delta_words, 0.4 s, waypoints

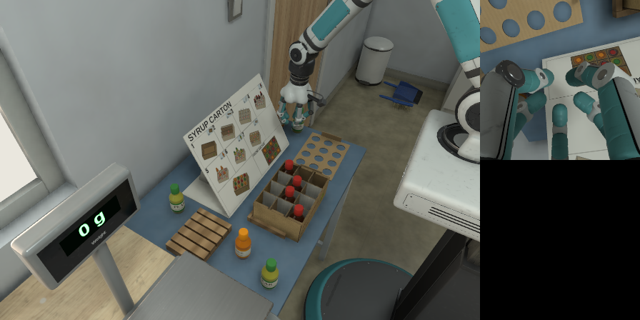R 190 711 960, -2 100 2, -98 -2 18, 32, tips 0 -24 146, 23 -8 147, 14 19 147, -14 19 147, -22 -8 147. Base. Camera 870, 1 69 73, 100 -1 0

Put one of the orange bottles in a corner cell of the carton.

R left 9 down 23 away 158 tipnear 1 cw 15 tipright 1 close 1t500500500i500501500m500499500r501500500l500500500 B500500500
